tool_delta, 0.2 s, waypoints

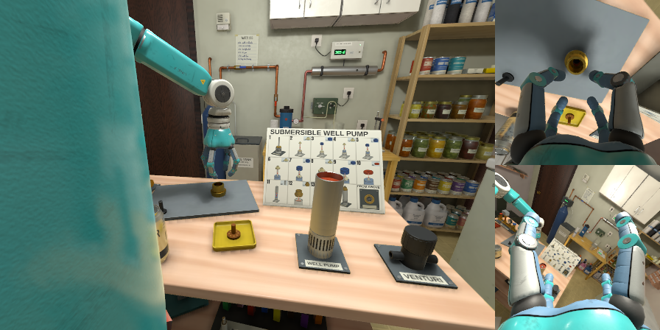R 245 -292 67, -21 7 97, 95 25 19, 126, tips 0 -73 123, 72 0 123, 0 72 123, -72 0 123. L -80 213 566, -1 100 0, 35 0 94, 50, tips 0 31 123, 32 0 123, 0 -32 123, -31 0 123. Base. Head 60 19. Camera 307, 0 33 95, 100 0 0

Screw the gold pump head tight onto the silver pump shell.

R500500500 L514506519500500490499t500500500i500500500m500500500r500500500
